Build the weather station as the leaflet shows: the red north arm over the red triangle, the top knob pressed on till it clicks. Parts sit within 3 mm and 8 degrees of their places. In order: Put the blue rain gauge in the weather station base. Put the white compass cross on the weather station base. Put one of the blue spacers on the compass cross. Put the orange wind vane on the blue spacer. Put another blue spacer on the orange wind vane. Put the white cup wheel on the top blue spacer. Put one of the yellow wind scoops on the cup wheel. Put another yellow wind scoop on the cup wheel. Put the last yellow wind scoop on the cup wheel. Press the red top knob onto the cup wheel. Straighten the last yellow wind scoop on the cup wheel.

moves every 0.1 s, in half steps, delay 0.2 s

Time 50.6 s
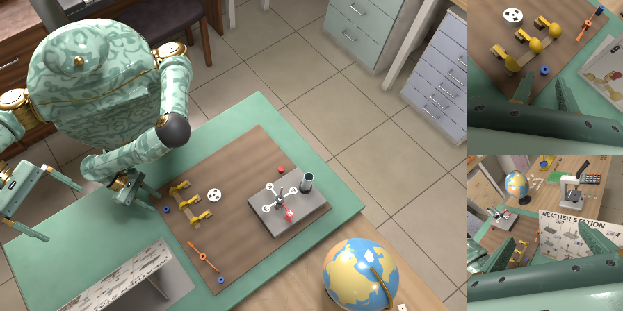C563 R398690315575557466459501409110e308711338 L424783354567570474465499406038e449710378

hold
hold
R499498502
hold
R499498504
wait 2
L514512497
L527526491
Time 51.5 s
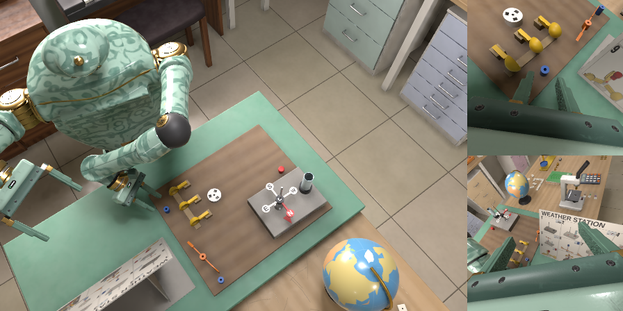C563 R398690315575557466459501409110e307710338 L424783354567570474465499406038e449710378

L532532490499498502500
L530530488
L525526492
L517518494
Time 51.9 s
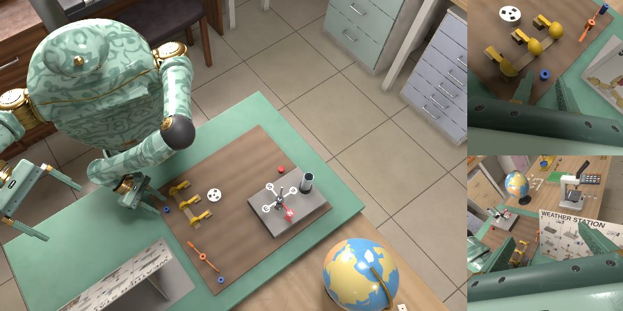C563 R398690315575557466459501409110e307710338 L427787353567570474465499406038e452713378

L510508500
hold
hold
hold
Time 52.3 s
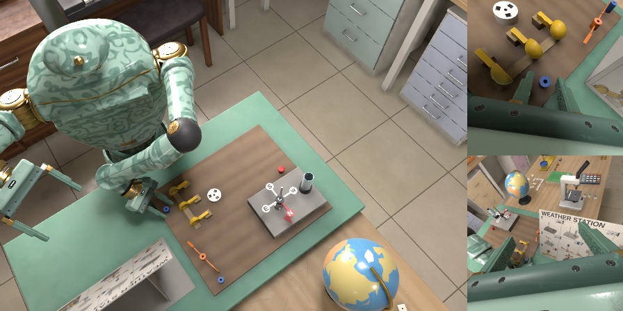C563 R398690315575557466459501409110e307710338 L432792351567570474466499406038e456716378

hold
L500500500500500500470
hold
hold
hold
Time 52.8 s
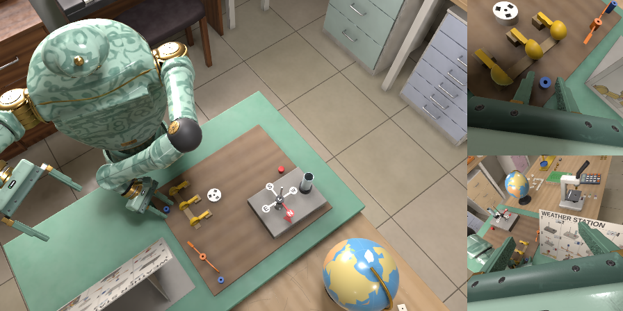C563 R398690315575557466459501409110e307710338 L432792351567570474466498406021e456715378

L498496500
L498482500
L500462502
L507438502500502500500
L516418500500506500500
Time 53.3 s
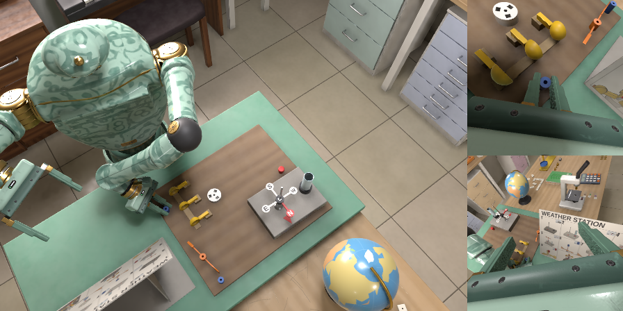C563 R398690315575557466459501409110e308711338 L432791351567570474465498406017e456715378

L534410498502510500500
L553412497501514498500
L572424500500518498500
L584438499500522500500
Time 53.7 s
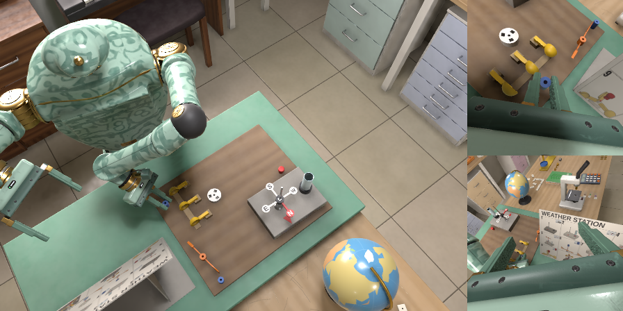C563 R398690315575557466459501409110e307711338 L435775351565570471461498408017e461703383

L595452501500524500500
L599462500500524500500
L601464501500526498500
L599464502500526498500
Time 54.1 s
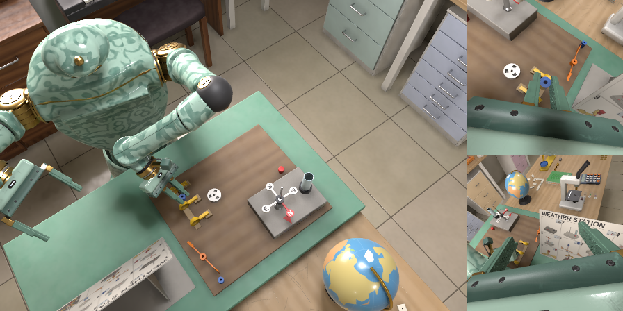C563 R398690315575557466459501409110e307711338 L453762350560570462447499415017e480693397

L599464500500528500500
L601466499500528500500
L601466501500526500500
L599464502498526499500
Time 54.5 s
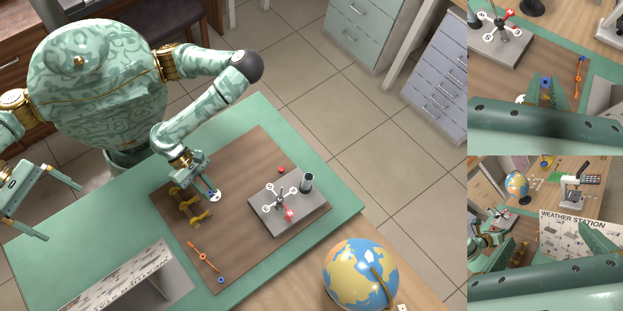C563 R398690315575557466459501409110e307711338 L474754350552570451432499427017e500693418

R498498500 L599464500498526499500
L599466500500524500500
L597464500500522500500
L591466500498518499500
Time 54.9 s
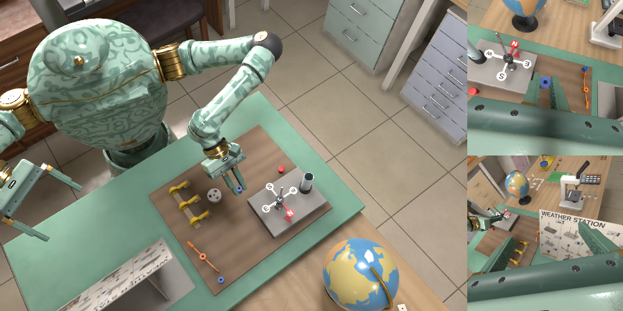C563 R398690315575557466459501409110e307711338 L493748350543569442420499440017e513702442

L579472501498514499500
L562482501500510498500
L546488501
L533494500500502500500
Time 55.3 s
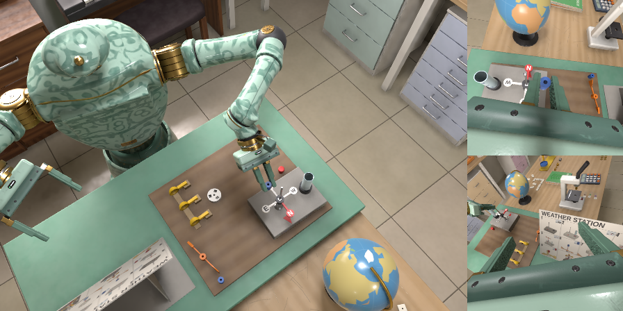C563 R398690315575557466459501409110e307710338 L514741350533569436412499453017e516710454

L519502501500502500500
L511508501
L504510501
L500506500
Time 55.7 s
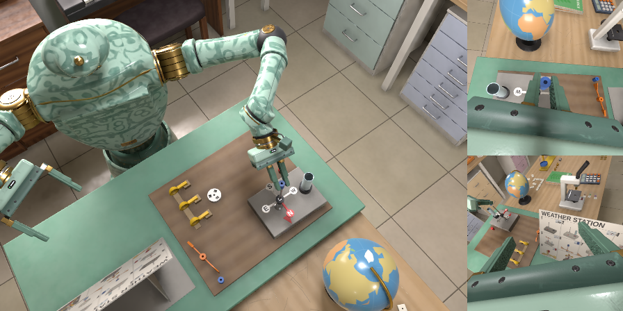C563 R398690315575557466459501409110e307710338 L522740350531569435410499456017e517712456

L498502500
hold
hold
hold
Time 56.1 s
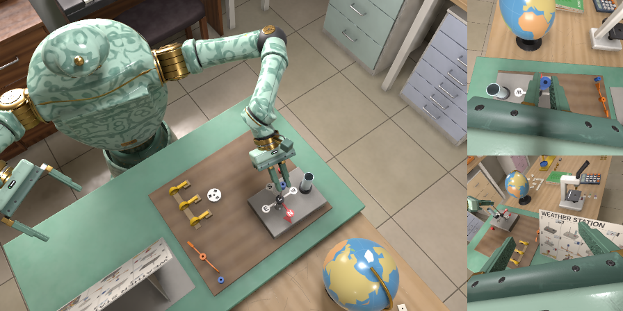C563 R398690315575557466459501409110e307710338 L523741350531569435410499456017e517713456

hold
hold
L498498500
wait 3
L500500502
L501504506
L502508508
L501510504
L500510502
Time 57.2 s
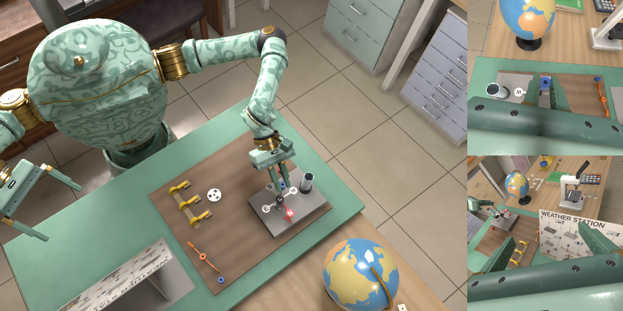C563 R398690315575557466459501409110e307710338 L523742350531569435410499456017e517713456

L498510500
L499510502
hold
L500500502498500500500
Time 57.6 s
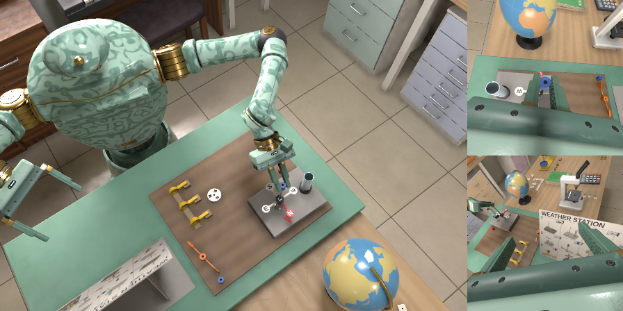C563 R398690315575557466459501409110e307710338 L523744350531569435410500456017e517714457

L498498500
hold
hold
L500510500
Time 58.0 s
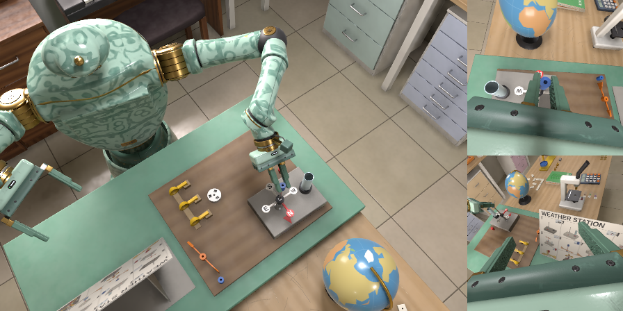C563 R398690315575557466459501409110e307710338 L523745350531569435410499456017e517715457

L500522500501500498500
L500534502
L499542502
L499550502
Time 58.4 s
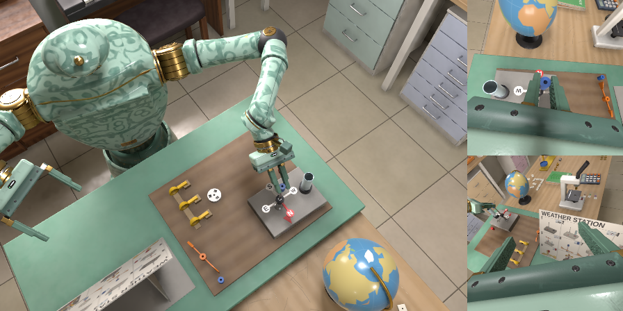C563 R398690315575557466459501409110e307710338 L523747350532569435410500456017e517715457

L499554502
L499550502
L499542502
L499530502
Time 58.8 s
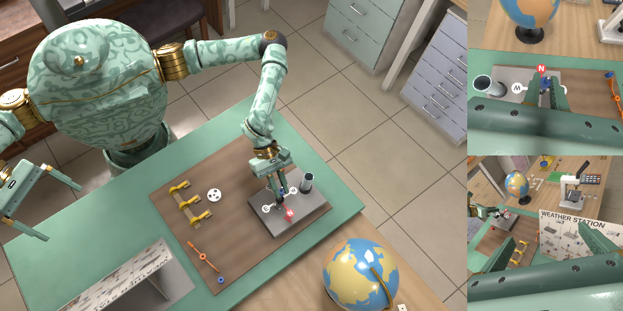C563 R398690315575557466459501409110e307710338 L523757350532569435410501456017e518719457

L498522500
L498514500
L499510502
hold
